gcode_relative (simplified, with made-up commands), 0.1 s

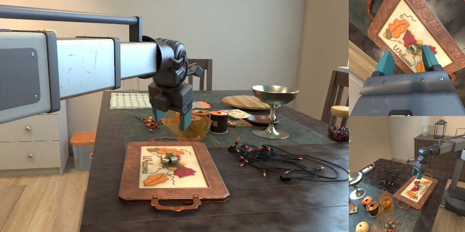R 630 -405 895, 39 -15 -91, -64 -75 -15, 66. Camera -188 -254 1112, 95 -18 -24, -18 -98 2

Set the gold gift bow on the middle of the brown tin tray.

M2
